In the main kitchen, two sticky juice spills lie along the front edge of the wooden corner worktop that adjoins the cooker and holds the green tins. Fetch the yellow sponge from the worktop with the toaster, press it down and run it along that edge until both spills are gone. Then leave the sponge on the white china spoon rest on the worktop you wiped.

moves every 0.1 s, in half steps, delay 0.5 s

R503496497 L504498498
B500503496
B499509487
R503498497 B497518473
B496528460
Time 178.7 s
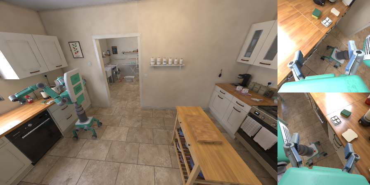C528 R083682720467561428426530560116e137699815 L043689570480566573569457558116e115631585

L503500488 B495537448
B495544439
B495548431
B495551426
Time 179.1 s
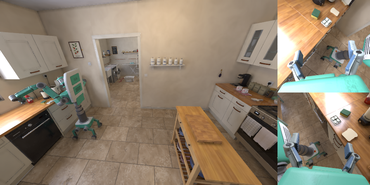C528 R085682720465561429427531561116e139699814 L041689572482566573570457556116e114631584

B494552423
B494552423
B495550426
B495547432
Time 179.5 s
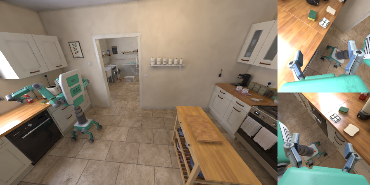C528 R098682715454561435438530572116e163698802 L031689575494566575579457544116e105631577

B496542439
B496535449
B497526461
B497517474
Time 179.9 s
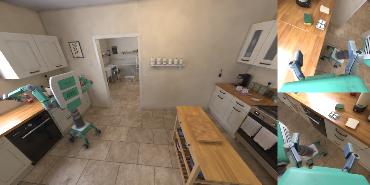C528 R115682705441561447456530585116e199699776 L019689584511566574586457525116e092631570

B499508488
hold
hold
hold
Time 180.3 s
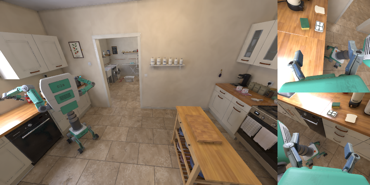C528 R126681696433561458471530591116e223699749 L010689592524566571589457510116e080631567

hold
hold
hold
hold
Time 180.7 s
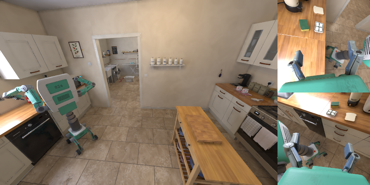C528 R128682694431561460474530592116e228700742 L009689595526566571590457507116e077631567

R500496496
hold
hold
L501498497
